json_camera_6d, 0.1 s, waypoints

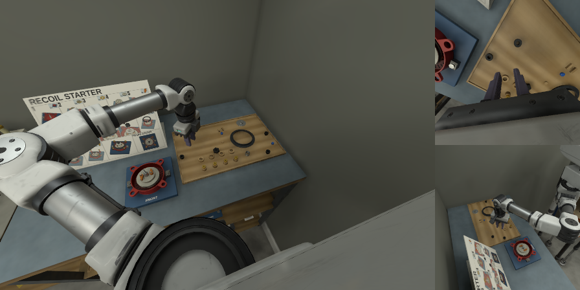R -111 -20 640, -1 64 77, 38 -71 60, 27. Base. Camera 572, 0 -65 -76
{"arm": {"position": [-0.111, -0.020, 0.640], "rotation": [-0.925, -0.298, 0.236, 0.380, -0.706, 0.597], "gripper": 0.027}, "base": [0.000, 0.000, 0.000]}

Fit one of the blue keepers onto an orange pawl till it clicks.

{"arm": {"position": [-0.054, -0.050, 0.686], "rotation": [-0.763, -0.503, 0.406, 0.647, -0.584, 0.490], "gripper": 0.027}, "base": [0.000, 0.000, 0.000]}
